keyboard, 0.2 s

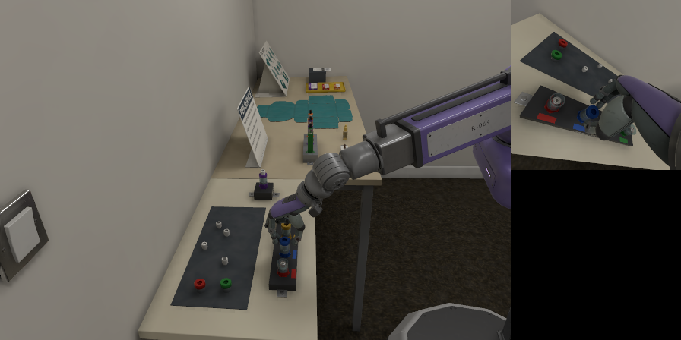R 39 605 786, 1 100 1, -93 1 36, 33, tips 15 23 122, 24 71 123, 6 71 123, -9 31 77, -18 32 67. Base. Camera 671, -3 46 89, 100 6 0

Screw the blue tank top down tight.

> q20 little 0 0 3
